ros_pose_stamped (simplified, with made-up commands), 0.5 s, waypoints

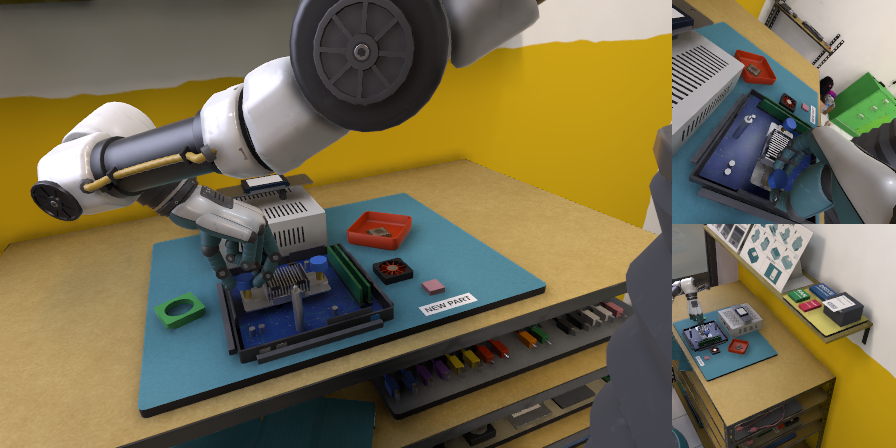R 499 -296 68, 0 0 -100, -88 -47 0, 20, tips 13 28 125, 25 62 126, 7 63 126, -10 43 56, -22 42 51. Base. Camera 233 118 356, 28 -86 -42, -96 -27 -7
pose: {position: {x: 0.4987, y: -0.2960, z: 0.0684}, orientation: {x: 0.858, y: -0.513, z: 0.000, w: 0.002}}
gripper: {position: 0.0199}
thumb: {thumb_x: 0.0131, thumb_y: 0.0276, thumb_z: 0.1247}
index: {index_x: 0.0247, index_y: 0.0620, index_z: 0.1258}
middle: {middle_x: 0.0072, middle_y: 0.0630, middle_z: 0.1261}
ring: {ring_x: -0.0097, ring_y: 0.0431, ring_z: 0.0558}
little: {little_x: -0.0219, little_y: 0.0418, little_z: 0.0507}
base: {forward: 0.0000, left: 0.0000, turn_left: 0.000}

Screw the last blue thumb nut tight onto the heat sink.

pose: {position: {x: 0.4989, y: -0.2960, z: 0.0672}, orientation: {x: 0.962, y: -0.271, z: 0.000, w: 0.000}}
gripper: {position: 0.0296}
thumb: {thumb_x: 0.0150, thumb_y: 0.0246, thumb_z: 0.1243}
index: {index_x: 0.0241, index_y: 0.0693, index_z: 0.1253}
middle: {middle_x: 0.0062, middle_y: 0.0695, middle_z: 0.1257}
ring: {ring_x: -0.0096, ring_y: 0.0412, ring_z: 0.0608}
little: {little_x: -0.0210, little_y: 0.0396, little_z: 0.0559}
base: {forward: -0.0001, left: 0.0000, turn_left: 0.000}
